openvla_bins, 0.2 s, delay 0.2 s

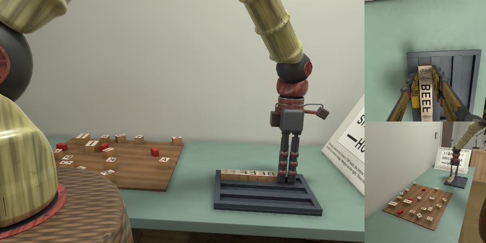R 277 135 871, 0 97 24, -12 24 -96, 33. Base. Camera 386, 0 -97 -25

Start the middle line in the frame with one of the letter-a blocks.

128 128 128 128 128 128 85 128 128 128
